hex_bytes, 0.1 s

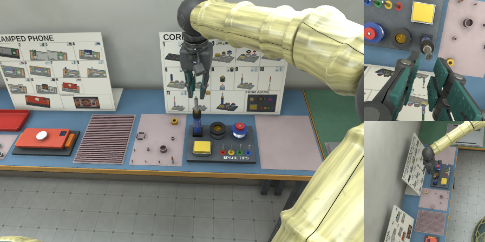R 7 549 621, -1 100 0, -97 -1 23, 22. Camera 755, -5 74 67, 100 7 0

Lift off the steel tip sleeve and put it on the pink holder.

80A7FE859800800800CDB
